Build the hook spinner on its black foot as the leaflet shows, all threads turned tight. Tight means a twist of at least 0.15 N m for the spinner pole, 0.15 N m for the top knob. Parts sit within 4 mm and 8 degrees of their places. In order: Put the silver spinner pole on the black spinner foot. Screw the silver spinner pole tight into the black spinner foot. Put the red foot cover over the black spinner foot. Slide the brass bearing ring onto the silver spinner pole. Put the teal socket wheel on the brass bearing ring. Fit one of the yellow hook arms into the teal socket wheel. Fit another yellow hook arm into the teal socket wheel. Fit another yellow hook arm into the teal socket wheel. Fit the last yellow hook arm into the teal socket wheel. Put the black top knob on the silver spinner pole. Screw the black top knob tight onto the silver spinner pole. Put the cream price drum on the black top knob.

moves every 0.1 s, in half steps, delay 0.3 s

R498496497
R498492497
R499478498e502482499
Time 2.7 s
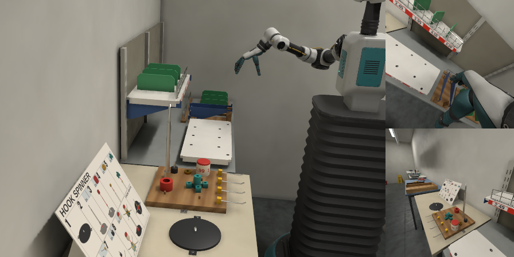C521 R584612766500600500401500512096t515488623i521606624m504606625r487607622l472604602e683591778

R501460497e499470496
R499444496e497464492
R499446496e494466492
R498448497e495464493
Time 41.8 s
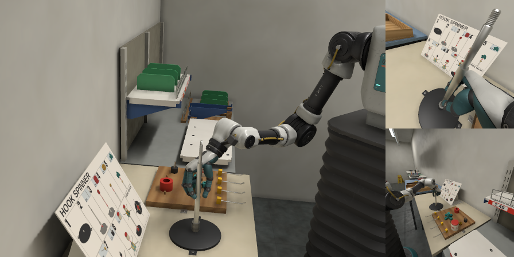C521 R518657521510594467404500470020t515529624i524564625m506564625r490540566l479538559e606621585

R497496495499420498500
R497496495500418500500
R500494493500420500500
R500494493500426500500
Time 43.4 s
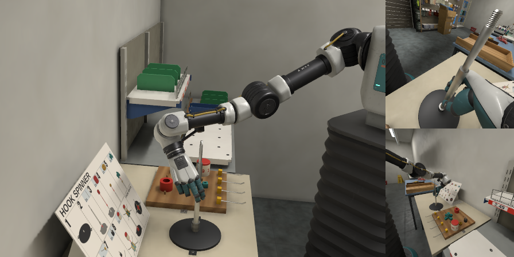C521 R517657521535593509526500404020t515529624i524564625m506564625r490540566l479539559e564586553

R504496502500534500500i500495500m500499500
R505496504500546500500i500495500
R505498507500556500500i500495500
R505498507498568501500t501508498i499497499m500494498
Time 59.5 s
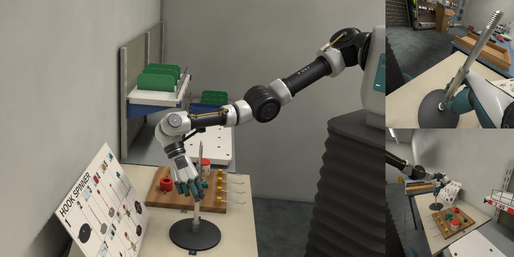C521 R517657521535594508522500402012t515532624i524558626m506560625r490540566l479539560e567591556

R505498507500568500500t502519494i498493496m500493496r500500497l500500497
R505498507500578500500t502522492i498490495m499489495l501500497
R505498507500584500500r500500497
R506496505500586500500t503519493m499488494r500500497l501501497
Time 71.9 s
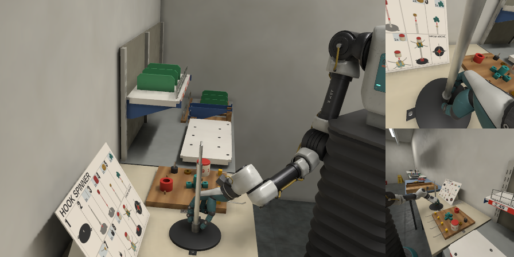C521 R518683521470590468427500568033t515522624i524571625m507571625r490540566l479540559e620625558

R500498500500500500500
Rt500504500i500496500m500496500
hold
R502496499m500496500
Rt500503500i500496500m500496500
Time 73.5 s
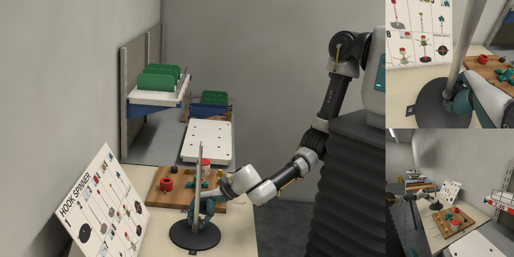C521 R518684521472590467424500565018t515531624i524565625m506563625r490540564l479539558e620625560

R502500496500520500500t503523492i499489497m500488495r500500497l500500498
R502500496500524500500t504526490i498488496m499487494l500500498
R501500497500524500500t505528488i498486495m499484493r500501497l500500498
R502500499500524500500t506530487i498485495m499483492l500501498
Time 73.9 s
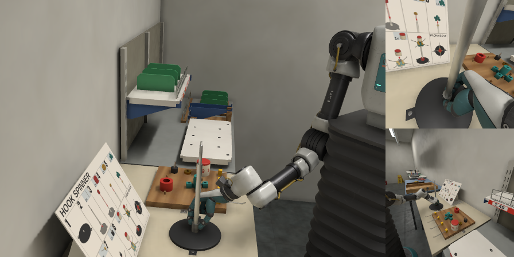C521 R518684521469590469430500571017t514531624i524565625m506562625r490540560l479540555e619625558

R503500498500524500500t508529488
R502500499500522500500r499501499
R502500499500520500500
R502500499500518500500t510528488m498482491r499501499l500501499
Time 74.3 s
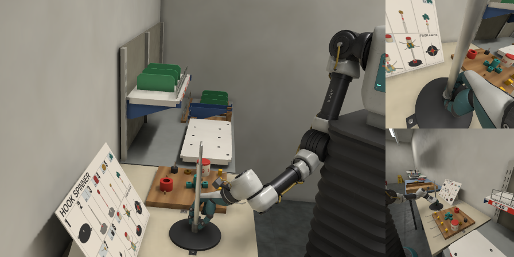C521 R518684521464590475443500582016t511532623i525564625m507563626r491541557l479540552e617623553

R502500499500512500500
R503500501502508499500
R501500502502506499500t513528488m498481490r500501499
R501500502500506500500
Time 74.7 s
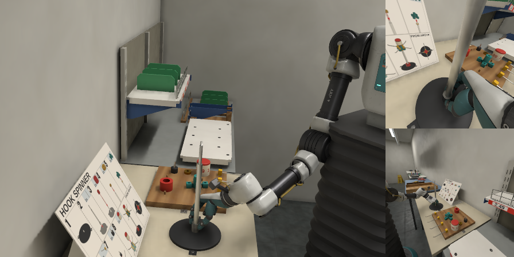C521 R518684521460590480455500589015t510533623i525563625m507564626r490542556l478541551e615622549

hold
R501500502500504500500t514528488i496486495r500501500
hold
hold
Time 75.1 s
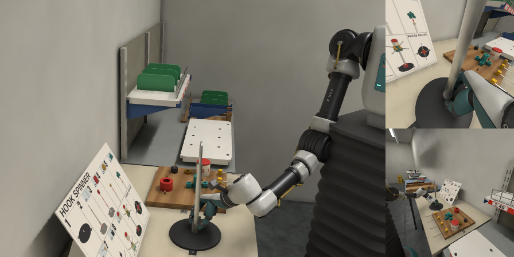C521 R518684521460590482458500591015t510533622i525563625m507564626r490543556l478542551e614621547

Rt514528488i497485494
hold
R499500498500504500500
R499500498500512500500
R499500498500518500500t515528487
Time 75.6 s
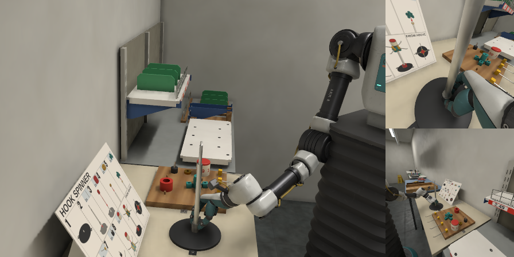C521 R519684521460590482459500591015t512533623i523564625m507562625r490543556l478542551e614621547

R499500498500520500500
R499500498500520500500
R499500498500518500500
R497498499500514500500
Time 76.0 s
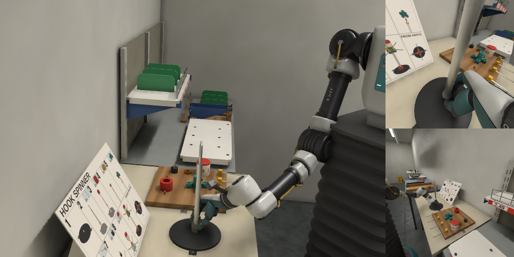C521 R519684521459590486467500595015t512533623i523564625m507562625r490543556l478542551e612620545

R497498499
Rt516528488
hold
hold
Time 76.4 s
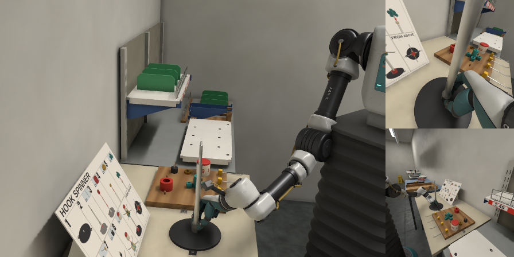C521 R519684521458590490477500597015t512533622i523564625m507562625r490543556l478542551e609618542

Rt510516495i499491497m499490496
R500494500t501502500i500499500m500499500
R512484504t500498500i500502500m500502500
R525472507502500499500t500496500i499504500m500505500
R528468520506488491500t501491500i500509500m500511500r500499502l500499501
R520470530512474482500t502478501i500521500m500521500r500498504l500499504
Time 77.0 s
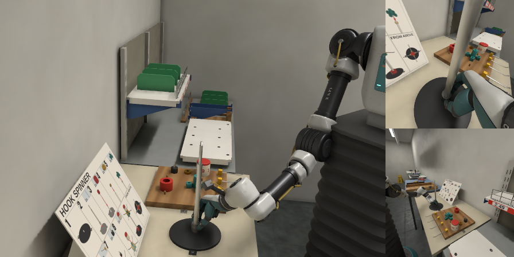C521 R519684521458590490478500597016t512532623i524565625m507562625r490543556l478542551e609618542

R502476545517458479500t502480501i500517500m500519500r500497505l500499503
R487480555518448480500t502486501r500499506l501499505
R481482574512442496500
R477480586502444513500r500501504l500500503
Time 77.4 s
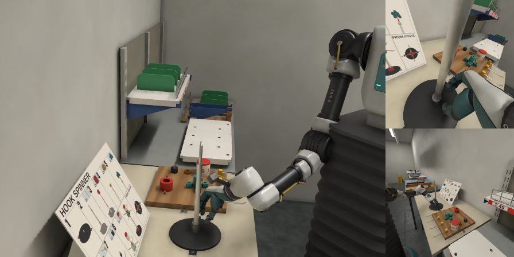C521 R524678526467594491465497594046t513517624i524580626m507578625r490541559l478541553e616622547

R470478598492460520500r500500502l500500502
R460476600484482519500r500500502
R449478598481500511500
R441482594485510506500r500499501l501500501
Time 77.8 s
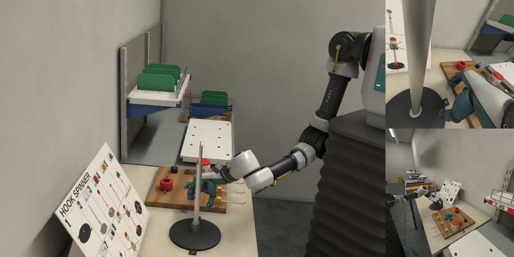C521 R519675542471595485431491572062t515508624i523586625m507586625r490541564l478540557e620626567

R433486590489518502500
R431490586491520501500l500499501
R432492581493520500500
R437498575494520499500
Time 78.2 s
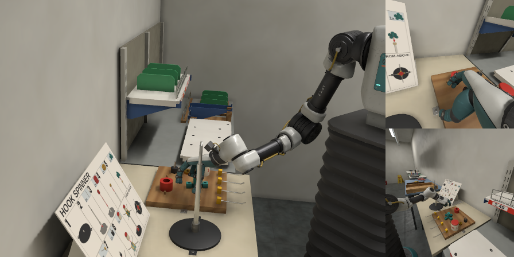C521 R507671563464590473432495573062t515508624i523586625m507586625r490540566l479540559e615622591

R455508555496516498500
R476516531499510498500
R492512513l501500500
R498502501
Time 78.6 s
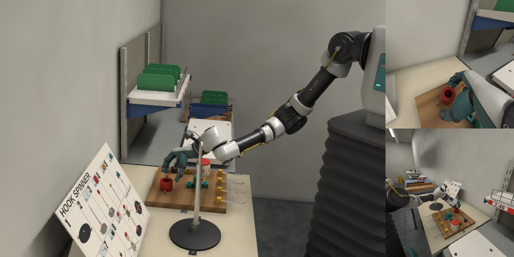C521 R493670581461588474444500583062t515508624i523586625m507586625r490540566l478539560e603616598

hold
hold
hold
hold
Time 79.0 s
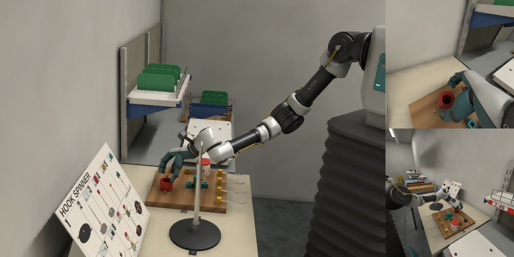C521 R490673583461588475446500584062t515508624i523586625m507586625r490540566l479539560e600615597

R501498497
R498498497
hold
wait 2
R502514499
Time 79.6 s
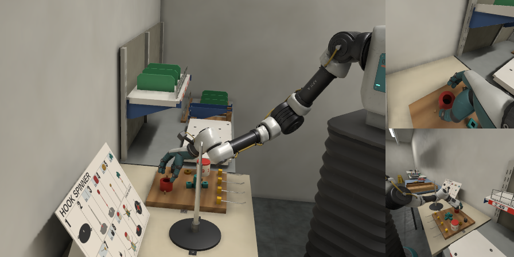C521 R490673583461588475446500584062t515508624i523586625m507586625r490540566l479539560e599615596

R503530501500502500500
R504534499
R502530499
R502518499
hold
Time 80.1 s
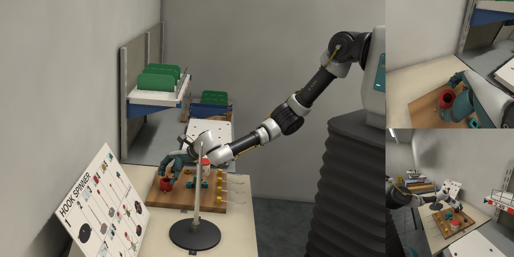C521 R490677583461588475446500584062t515508624i523586625m507586625r490540566l479539560e599615594

hold
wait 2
Rt500505500i500495500m499495500
hold
Ri500495500m500495500
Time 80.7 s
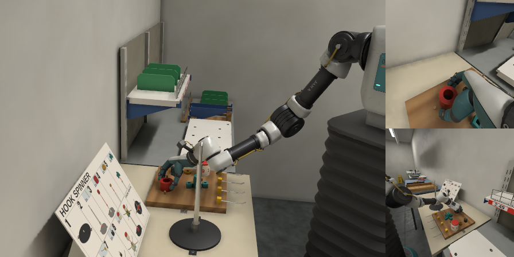C521 R490681583460588475447500585062t515508624i523586625m507586625r490540566l479539560e598616591

Rt500504500i500495500m500495500
Rt500504500i500495500
Rt500504500i500495500m500496500
Rt500504500i500495500m500496500
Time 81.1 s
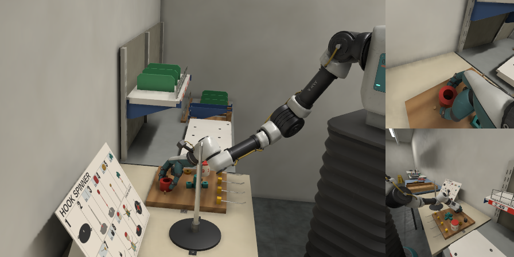C521 R490681583460588475447500585053t515513624i523580625m506580625r490540566l479539560e598616591

Rt500504500i500495500m500496500
Rt500499500i500501500m500496500
Rt501510498i500496499m500497499r500500499l500500499
Rt502522496i499491499m500492498r500500497l500500498
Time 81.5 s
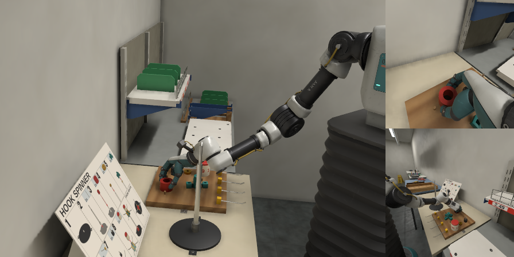C521 R490681583460588475447500585045t515516625i524575625m506576625r490540566l479539560e598616591

Rt503531492i499486497m500488496l501500497
R503486498t502528493r500500497
R504466495500498500500t502528493i498484497m499485496r500500497l501501497
R508442483500494500500r500500497
R516422463502486499500r500500497l500500498
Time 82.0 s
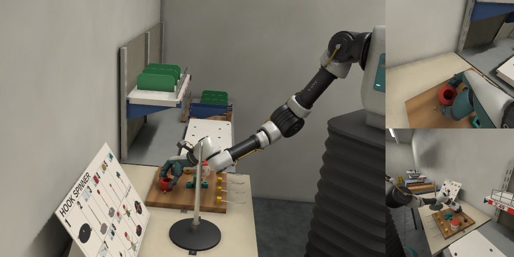C521 R490681583460588475447500585041t515519624i524574625m506575625r490540564l479539558e598616591

R521408446503480498500t503529492r500500497l500500498
R524400440505476497500
R526398436504474495500r500501498l500501498
R526396436502474496500
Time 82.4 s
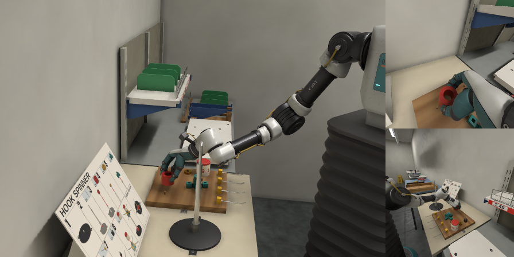C521 R492671579462589473443500582040t515518624i524573626m505574625r490540560l479540555e601615597

R527398437502474499500
R529398436502474499500r500501499l500501499
R528398435501474497500
R528400435501474497500
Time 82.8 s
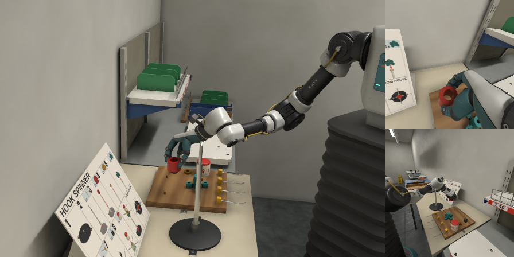C521 R497650566469590470429499570040t515519624i524574626m505574625r490540558l479540552e601613602

R530398434500472500500t502529492r499501499l500501499
R530402434498470501500
R532406430497470499500
R534408426496468501500r500502499
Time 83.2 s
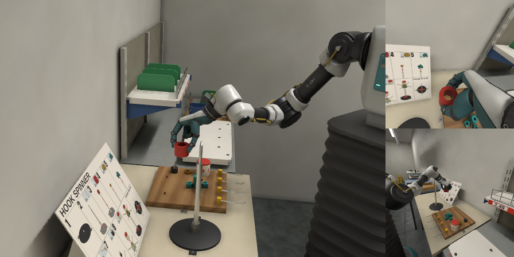C521 R504628553476591465417500555040t515519624i524574626m505574625r491541557l478541551e597611602

R535420420496466501500
R538434413494464502500
R532462422494470502500
R523498448496480501500
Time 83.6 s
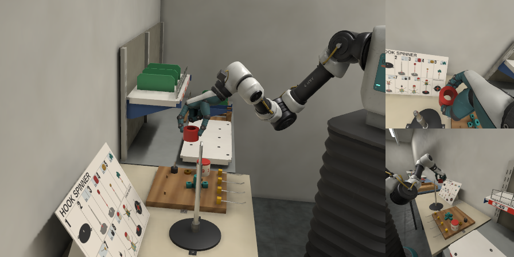C521 R511608538485590459406500535040t514519624i524574626m505574625r490542556l478542551e591611593

R512512472497490499500
R506508491
R503500498
hold
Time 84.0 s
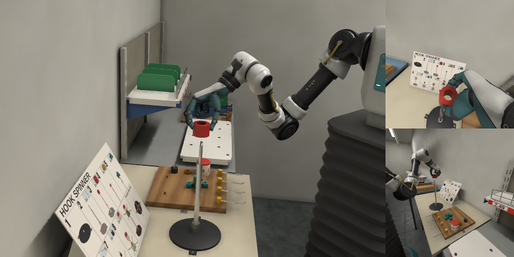C521 R517601522493588454401500514040t514519624i524574626m505574625r490543556l478542551e590614578

hold
hold
R501516497504500502500
R499540496507500503500
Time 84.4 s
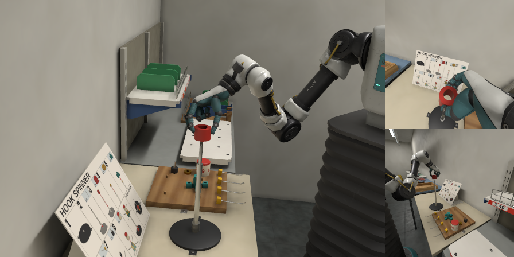C521 R518602521494588453401500513040t514519624i524574626m505574625r490543556l478542551e592615577

R502566496
R503582498
R502592499
R502594499
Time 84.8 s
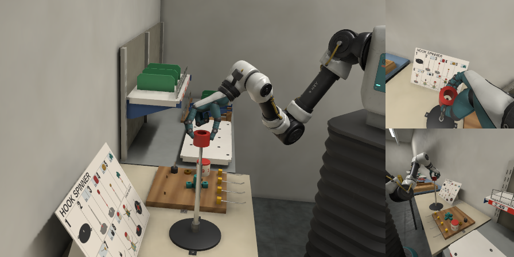C521 R517608521493589455401499513040t514519624i524574626m505574625r490543556l478542551e594617575

R503594498
R504594499
R502594499
R502594499
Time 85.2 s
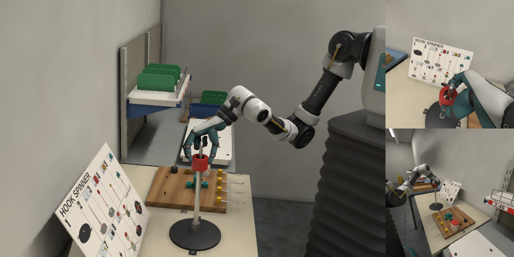C521 R517629521493589456401499513040t514519624i524574626m505574625r490543556l478542551e605621578

R502594499
R502594499
R502592499
R502584499
